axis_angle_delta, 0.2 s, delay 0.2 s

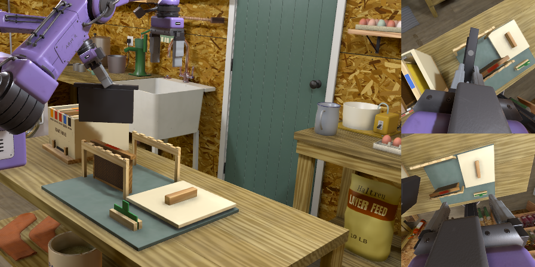R 583 -71 1302, 0 0 -100, 0 -100 0, 94. L 577 241 1189, 42 -34 -84, -62 -78 0, 20. Base. Camera -266 -1157 1464, 65 71 -26, 74 -67 5

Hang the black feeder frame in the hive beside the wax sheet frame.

right position: 0.0 0.0 0.0
left position: 4.2 10.6 0.1; rotation: 0.01 -0.02 1.00 20.9; gripper: 0.0
